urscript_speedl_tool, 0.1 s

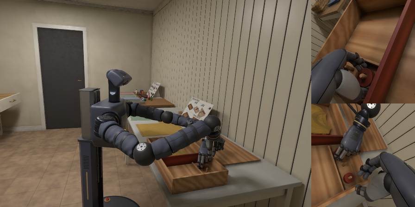R 293 432 849, 0 100 0, 53 0 85, 19, tips 15 30 124, 23 63 125, 6 64 125, -10 40 66, -22 39 60. L 297 577 1009, 0 100 0, 35 0 93, 45, tips 15 -17 125, 24 -77 126, 7 -77 125, -10 -41 63, -22 -40 57. Base. Camera 605, 1 21 98, 100 -4 0

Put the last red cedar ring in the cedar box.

speedl(in_tool([0.000, 0.000, 0.000, 0.00, 0.00, 0.00]), a=5) # right
rq_move(205) # right
set_thumb([0.000, 0.000, 0.000]) # right
set_index([0.000, 0.000, 0.000]) # right
set_middle([0.000, 0.000, 0.000]) # right
set_ring([0.000, 0.000, 0.000]) # right
set_little([0.000, 0.000, 0.000]) # right
speedl(in_tool([0.000, 0.000, 0.000, 0.00, 0.00, 0.00]), a=5) # left
rq_move(133) # left
set_thumb([0.000, 0.000, 0.000]) # left
set_index([0.000, 0.000, 0.000]) # left
set_middle([0.000, 0.000, 0.000]) # left
set_ring([0.000, 0.000, 0.015]) # left
set_little([0.000, 0.000, 0.000]) # left
set_base([0.000, 0.000, 0.00])
